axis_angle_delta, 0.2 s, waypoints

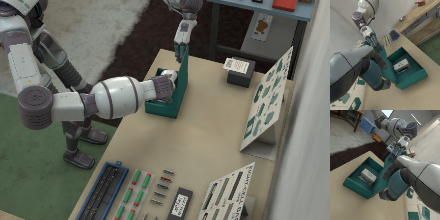R 687 -132 1006, 9 18 -98, -12 98 17, 44, tips 19 21 153, 30 83 155, 6 86 155. L 668 88 1007, 12 -16 -98, -7 98 -17, 45, tips 18 -22 153, 29 -85 155, 6 -90 154. Base. Camera 1093 -1195 2352, -23 57 -79, 94 34 -3

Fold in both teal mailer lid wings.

right position: -1.0 1.0 -0.2; rotation: -0.28 0.08 -0.96 8.0; gripper: 3.7; thumb: 0.3 0.1 0.0; index: 0.0 -0.6 0.0; middle: 0.0 -0.6 0.0
left position: -0.7 -1.2 -0.2; rotation: 0.29 0.13 0.95 8.0; gripper: 4.2; thumb: 0.3 -0.2 0.0; index: 0.0 0.5 0.0; middle: 0.0 -0.1 0.0
base: 0.0 0.0 0.0
